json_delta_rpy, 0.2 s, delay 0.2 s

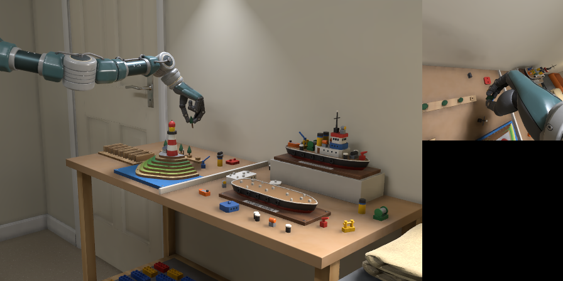R 622 -597 963, 1 2 -100, 61 -79 0, 7, tips 15 34 124, 23 55 125, 6 56 125, -10 41 56, -22 41 51. Base. Camera -861 -1632 1279, 82 53 -21, 54 -84 0

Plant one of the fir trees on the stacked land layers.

{"arm": {"position": {"x": -37.4, "y": 10.5, "z": 26.4}, "rotation": {"roll": 0.2, "pitch": 0.0, "yaw": -7.0}, "grip": 0.00}}
